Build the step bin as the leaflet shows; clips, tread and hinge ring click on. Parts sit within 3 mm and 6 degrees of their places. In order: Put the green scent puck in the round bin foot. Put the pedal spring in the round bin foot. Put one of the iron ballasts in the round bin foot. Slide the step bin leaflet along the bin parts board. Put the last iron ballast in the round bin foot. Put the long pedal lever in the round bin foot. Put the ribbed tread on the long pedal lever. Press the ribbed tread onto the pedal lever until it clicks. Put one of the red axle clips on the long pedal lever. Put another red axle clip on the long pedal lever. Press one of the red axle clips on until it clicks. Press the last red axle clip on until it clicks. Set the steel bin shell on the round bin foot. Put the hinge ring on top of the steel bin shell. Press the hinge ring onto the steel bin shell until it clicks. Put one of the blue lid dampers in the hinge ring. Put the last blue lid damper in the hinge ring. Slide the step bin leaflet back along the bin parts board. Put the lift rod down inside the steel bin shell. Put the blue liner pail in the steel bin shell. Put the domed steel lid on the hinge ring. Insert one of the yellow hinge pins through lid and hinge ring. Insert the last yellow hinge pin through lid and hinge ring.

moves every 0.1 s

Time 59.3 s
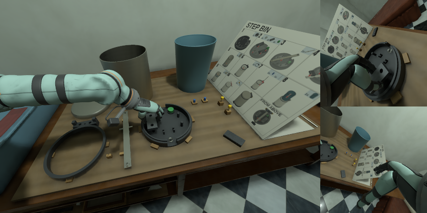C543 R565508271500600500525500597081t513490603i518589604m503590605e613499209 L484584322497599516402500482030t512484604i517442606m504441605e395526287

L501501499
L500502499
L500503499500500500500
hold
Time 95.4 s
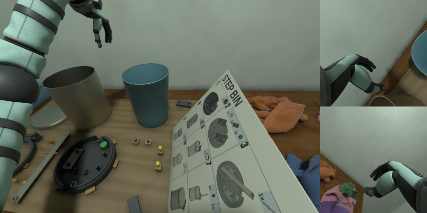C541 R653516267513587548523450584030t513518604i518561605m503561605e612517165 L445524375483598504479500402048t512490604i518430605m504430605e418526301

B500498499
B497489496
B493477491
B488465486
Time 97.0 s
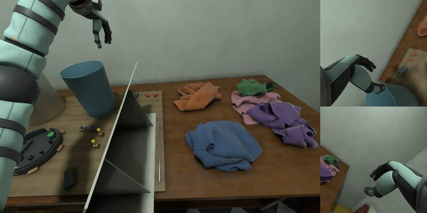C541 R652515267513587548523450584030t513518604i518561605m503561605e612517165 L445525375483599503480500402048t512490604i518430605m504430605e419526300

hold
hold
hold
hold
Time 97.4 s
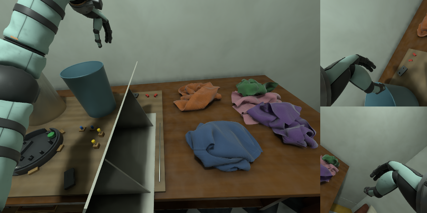C541 R653516266513587548523450583030t513518604i518561605m503561605e612517166 L445524375483598504480500402048t512490604i518430605m504430605e418526301

hold
hold
L500506505
L502515511
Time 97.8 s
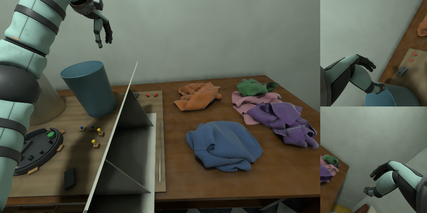C541 R653516267513587548523450584030t513518604i518561605m503561605e612517165 L445525375483598504480500402048t512490604i518430605m504430605e419527301

L502528515
L503538517
L503540522
L503538526
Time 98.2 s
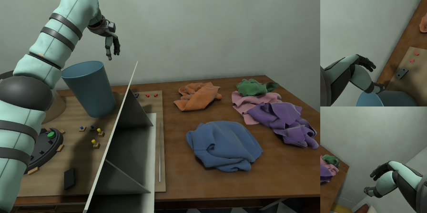C541 R653516267513587548523450584030t513518604i518561605m503561605e612517165 L447539383483598503480500402048t512490604i518430605m504430605e421534303

L504539523
L504541518
L502544513
L501545510
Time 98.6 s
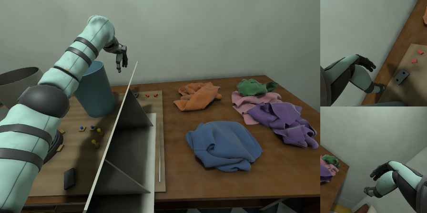C541 R653516266513587548523450584030t513518604i518561605m503561605e612517165 L449560394483598503480500402048t512490604i518430605m504430605e425542305

L501546509
L500545508
L501542506
L501538505
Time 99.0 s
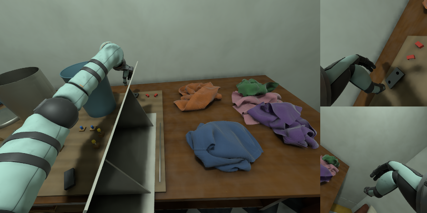C541 R653516266513587548523450584030t513518604i518561605m503561605e612517165 L450581398483598503480500402048t512490604i518430605m504430605e426552306

L500530503
L499521501
L499509499
L499502498
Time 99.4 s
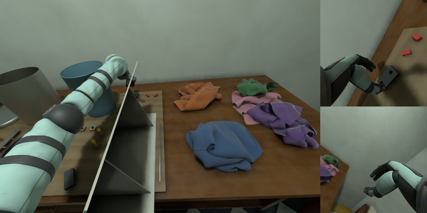C541 R653516266513587548523450584030t513518604i518561605m503561605e612517165 L450591399483598503480500402048t512490604i518430605m504430605e428556306

hold
hold
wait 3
L499498497
hold
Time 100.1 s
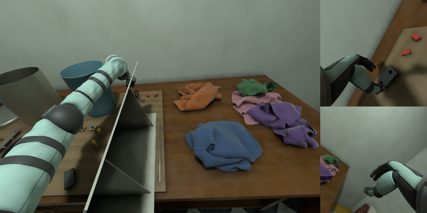C541 R653516266513587548523450584030t513518604i518561605m503561605e612517165 L450591399483598504480500402048t512490604i518430605m504430605e427556306

L499498498
hold
hold
L499506498
L499514498
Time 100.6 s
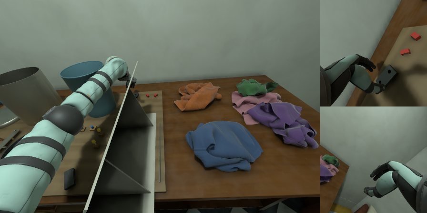C541 R653516266513587548523450584030t513518604i518561605m503561605e612517165 L450592399483598504480500402048t512490604i518430605m504430605e427557306

L499516499
L499515499
L499512498
L499510498
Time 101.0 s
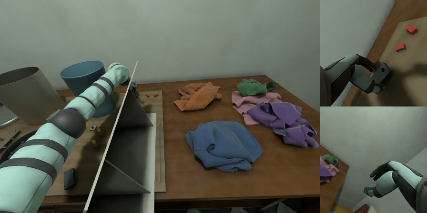C541 R653516266513587548523450584030t513518604i518561605m503561605e612517165 L450600399483598504480500402048t512490604i518430605m504430605e427560305

L499506498
hold
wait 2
Lt500494500i500505500m500505500
hold
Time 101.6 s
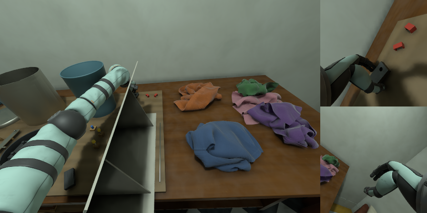C541 R653516266513587548523450584030t513518604i518561605m503561605e612517165 L450601399483598504480500402046t513490604i518431605m504431605e428561305

Li500505500m500505500
Lt500496500i500505500m500505500
Lt500496500i500505500m500505500
Li500505500m500505500
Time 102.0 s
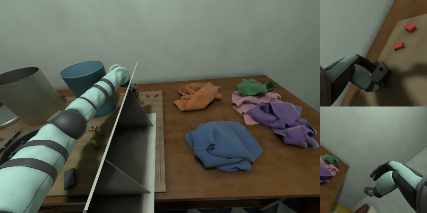C541 R653516266513587548523450584030t513518604i518561605m503561605e612517165 L450601399483598504480500402034t513484604i518437605m504437605e428561305

Lt500501500i500499500m500501500
Lt501488498i500507499m500503499
Lt502476493i500514496m500507497
Lt503467488i499521493m500511496
Li499520494
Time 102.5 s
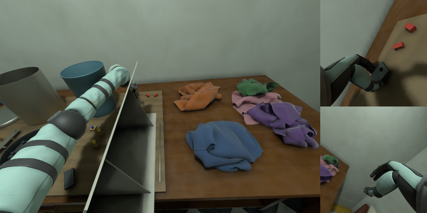C541 R653516266513587548523450584030t513518604i518561605m503561605e612517165 L450601399483598504480500402030t513482604i518439605m503439605e428561305

Lt503468488i499521493m500512496
hold
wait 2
L499488498
L500477498
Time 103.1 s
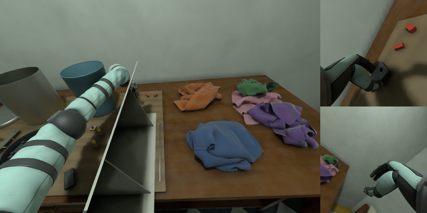C541 R653516266513587548523450584030t513518604i518561605m503561605e612517165 L450599399483598503480500402030t513482604i517439605m503439605e427560305

L501467497500498500500e504482503
L504460496500495500500e507478503
L508454495500493500500e512477504
L511450494500493500500e517474504
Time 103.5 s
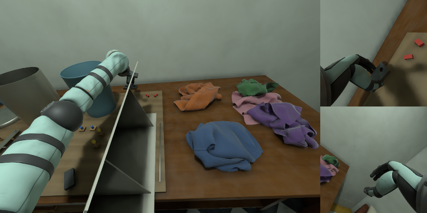C541 R653516266513587548523450584030t513518604i518561605m503561605e612517165 L452583398483598502487500401030t513482604i517439605m503439605e429552306

L514447494500494500500
L514446493500494500500
L513447492500493500500
L512447490500493500500
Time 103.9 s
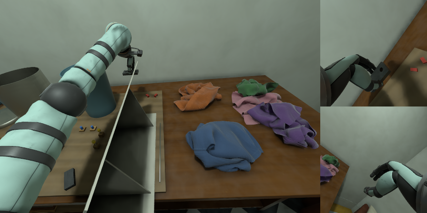C541 R653516266513587548523450584030t513518604i518561605m503561605e612517165 L457564397483599501495500400030t513482604i517439605m503439605e438539307

L506450482500492500500
L499454474500490500500
L489462466500489500500
L482470459500489500500e465502497
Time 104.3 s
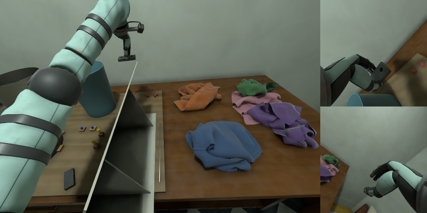C541 R652516266513587548523450584030t513518604i518561605m503561605e611517165 L458541386483599498511500401030t513482604i517439605m503439605e436532305

L475479455500490500500
L472485453499490500500
L471489454499490500500e455492485
L470494454499490500500e448479475
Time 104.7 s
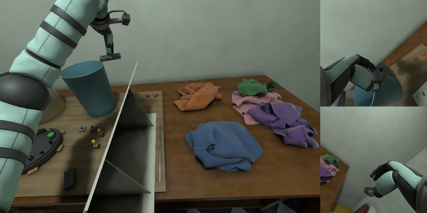C541 R653516267513587548523450584030t513518604i518561605m503561605e612517165 L448534367483599497526502403030t513482604i517439605m503439605e416531301

Re502502503 L469498453498491500500e451475470
L467502454498491500500e457481468
L467504455498491499500e461487467
L467506455498492499500
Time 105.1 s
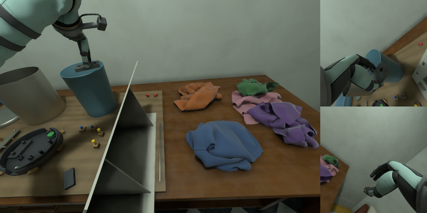C541 R653515266513587548523450583030t513518604i518561605m503561605e612517165 L436534349484599495538502407030t513482604i517439605m503439605e395522287

L467506456498491500500
L467507456498491500500
L466508457498490500500
L466510458498489499500
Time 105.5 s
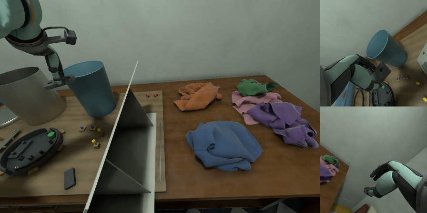C541 R653516267513587548523450584030t513518604i518561605m503561605e612518166 L420538328485599492551501414030t513482604i517439605m503439605e381521270

L465512459498488499500
L464514460498487500500
L463518463498486500500
L463522467499484500500e487503456
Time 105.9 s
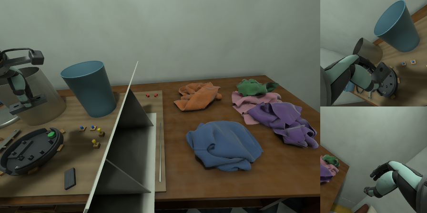C541 R653516267513587548523450584030t513518604i518561605m503561605e612518166 L404544312488599489567500425030t513482604i517439605m503439605e372524251

L465525474499482500500e493496460
L468527482499481500500t502468488i500521494m501511497e499492469
L473529493499482500500
L478531503499482500500
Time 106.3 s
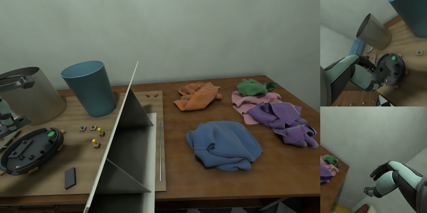C541 R653516267513587548523450584030t513518604i518561605m503561605e613518166 L391557305492599486585499447030t512482604i518439605m504439605e370522238

L481532510500481500500
L483534514500481500500
L485535515500482500500
L486535514500482500500
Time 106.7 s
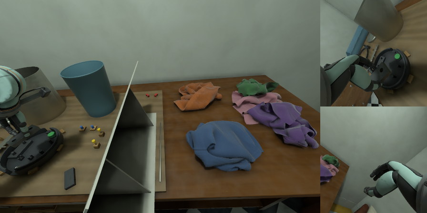C541 R653516267513587548523450584030t513518604i518561605m503561605e613517166 L383573310497598483596498473030t511481604i519440605m504438605e371522245

L487536513500483500500
L489535511500485500500
L494530506501488501500t505468488m500513496
L498523502501492501500
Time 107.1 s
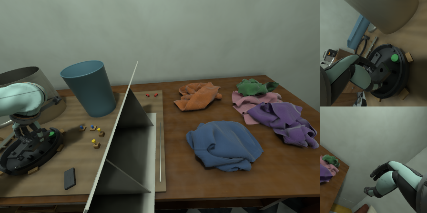C541 R653515267513587548523450584030t513518604i518561605m503561605e613517166 L378588315500598482600499496030t511481604i519440605m504438605e372526255

L500511499
hold
hold
Lt506468487i498521493
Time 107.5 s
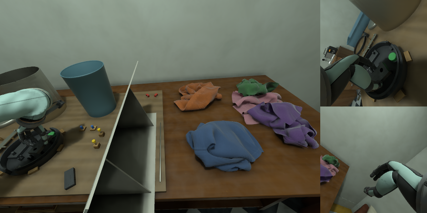C541 R653515267513587548523450584030t513518604i518561605m503561605e612518166 L378592315501599483600499499030t511482604i519440605m504438605e373527256

L500498500
hold
L500498500500499500500
L500498500499497500500
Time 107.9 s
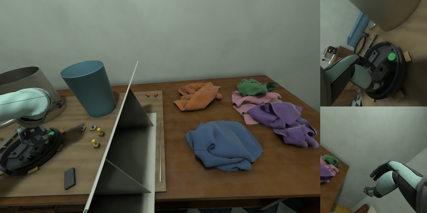C541 R653516267513587548523450584030t513518604i518561605m503561605e612517166 L378592315501599483600499500030t514482604i517439605m504439605e373527257

L500498501499496501500
L501499501499496501500
L501499501499497501500
hold
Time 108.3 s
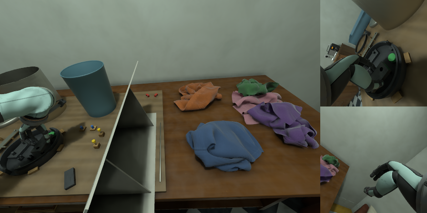C541 R653515267513587548523450584030t513518604i518561605m503561605e612517166 L379592316501598481600500505030t514482604i517439605m504439605e373528259

hold
Lt502468487m500511496
hold
L500498498500501500500
L500497498500502500500
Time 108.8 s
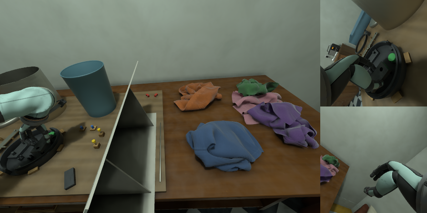C541 R653515267513587548523450584030t513518604i518561605m503561605e612517166 L379592316500598481600501504030t514482604i517439605m503439605e373528259

L499497498500503499500
L499497498501504499500
L500497498501504500500
L500497498500504500500t501468487
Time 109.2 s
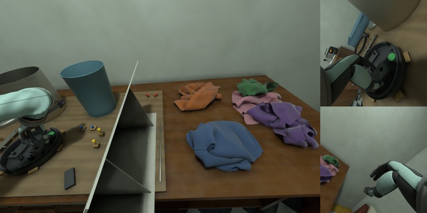C541 R653515267513587548523450584030t513518604i518561605m503561605e612518166 L378592316500598482600500499030t514482604i517439605m503439605e373527257

L500498499500503499500
L500498499
hold
hold
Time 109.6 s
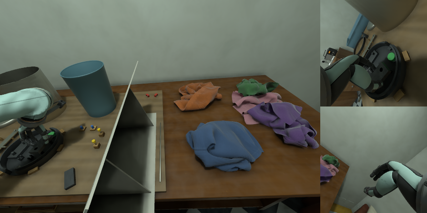C541 R653515267513587548523450584030t513518604i518561605m503561605e612517166 L379592315500598481600499497030t512482604i517439605m503439605e373527257

L500501499
L500504500499500500500
L500504500
L500503499
